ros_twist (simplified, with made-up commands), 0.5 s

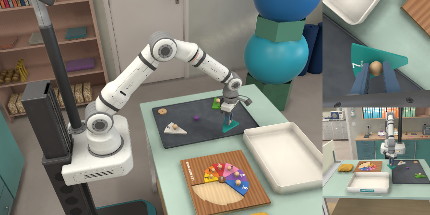R 657 27 116, 0 0 -100, -70 -72 0, 21. Base. Camera 199 -983 1005, 10 80 -59, 98 -18 -6

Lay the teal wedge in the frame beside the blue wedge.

twist: {linear: {x: -0.068, y: -0.211, z: 0.000}, angular: {x: -0.03, y: -0.03, z: -1.58}}
gripper: {position: 0.012}
cmd_vel: {linear: {x: 0.000, y: 0.000}, angular: {z: 0.000}}
